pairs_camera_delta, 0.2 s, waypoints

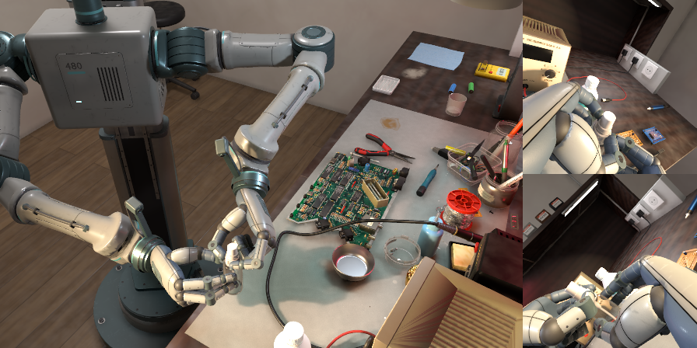R -53 156 717, 100 -8 5, 9 64 -76, 24, tips 15 29 121, 24 68 123, 6 68 123, -8 29 64, -17 31 57. L -58 146 692, -60 78 -19, -74 -44 51, 0, tips 17 -34 102, 18 -60 105, 7 -33 70, -8 -29 63, -17 -31 56. Camera 694, 0 -76 -65

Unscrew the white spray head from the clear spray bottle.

R: position x=-1 y=+1 z=+0 rotation rx=+0.0 ry=+5.7 rz=+4.8 grip=-15 thumb thumb_x=+4 thumb_y=+35 thumb_z=-17 index index_x=-3 index_y=-22 index_z=-7 middle middle_x=-1 middle_y=-19 middle_z=-8 ring ring_x=+0 ring_y=+0 ring_z=-2 little little_x=+1 little_y=+0 little_z=+1 | L: position x=+0 y=+0 z=+0 rotation rx=+0.0 ry=-4.6 rz=-3.9 grip=+1 thumb thumb_x=+2 thumb_y=-14 thumb_z=-6 index index_x=+4 index_y=+17 index_z=-12 middle middle_x=+0 middle_y=+0 middle_z=+0 ring ring_x=+0 ring_y=+0 ring_z=+0 little little_x=+1 little_y=+0 little_z=+1
